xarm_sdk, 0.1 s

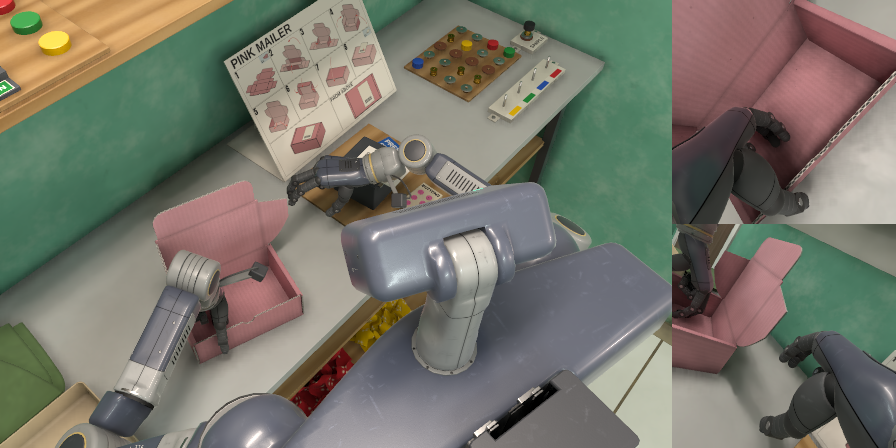R 559 -177 104, 28 45 -85, 49 70 53, 71, tips 15 4 125, 23 89 126, 7 91 126, -10 40 66, -22 39 60. L 454 102 29, -34 12 -93, -87 33 36, 65, tips 15 -3 124, 24 -83 125, 6 -85 125, -10 -40 66, -21 -40 59. Base. Camera -184 289 1117, 52 -36 -78, -58 -81 -1
right.set_servo_cartesian([559.2, -176.6, 104.4, 148.3, -1.2, 146.0])
right.set_gripper_position(630)
right.move_thumb(14.8, 3.9, 124.7)
right.move_index(23.3, 89.4, 125.8)
right.move_middle(6.6, 90.6, 125.7)
right.move_ring(-9.7, 40.3, 65.8)
right.move_little(-21.7, 39.2, 59.6)
left.set_servo_cartesian([454.1, 102.4, 29.2, 158.9, -0.3, -110.3])
left.set_gripper_position(579)
left.move_thumb(15.4, -3.5, 124.4)
left.move_index(24.1, -83.1, 124.7)
left.move_middle(6.2, -84.6, 124.5)
left.move_ring(-9.9, -40.1, 66.5)
left.move_little(-21.5, -39.6, 59.3)
base.move(0.0, 0.0, 0.0)

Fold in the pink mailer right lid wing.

right.set_servo_cartesian([558.4, -177.2, 105.0, 148.4, -0.9, 145.7])
right.move_thumb(15.2, 4.4, 124.7)
right.move_index(23.3, 89.2, 125.8)
right.move_middle(6.6, 90.7, 125.6)
right.move_ring(-9.7, 40.3, 65.7)
right.move_little(-21.4, 39.2, 58.8)
left.set_servo_cartesian([447.5, 106.9, 15.8, 156.1, 0.2, -110.2])
left.set_gripper_position(622)
left.move_thumb(14.9, -5.8, 124.6)
left.move_index(23.1, -92.7, 125.2)
left.move_middle(7.0, -90.1, 125.4)
left.move_ring(-10.0, -40.3, 67.0)
left.move_little(-21.7, -39.8, 59.4)
base.move(-0.1, 0.2, 0.0)
